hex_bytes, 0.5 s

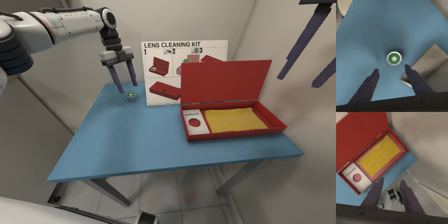R 286 107 229, 13 99 8, 71 -4 -70, 46. L -196 287 491, 12 99 -9, 61 0 79, 72. Base. Camera 380, 0 68 73, 100 0 0

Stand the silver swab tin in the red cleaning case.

800800800800800800A408AA8668508147FE857702800800800
